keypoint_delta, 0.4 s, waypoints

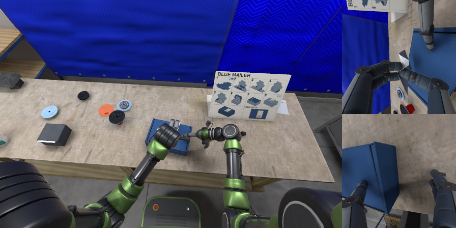R 134 829 354, -33 93 14, 91 36 -21, 126, tips 0 -76 145, 12 74 147, -12 74 147. L 21 711 384, 19 56 80, -12 83 -55, 0, tips 0 8 129, 12 -2 130, -12 -2 130. Base. Head 3 57. Camera 1792, 0 84 54, 100 0 0

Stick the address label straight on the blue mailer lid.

R496508501517514495506494496t500524507i500499499m500499500 L501500503500501499500501499t500497498i500503499m500503499 B500500500
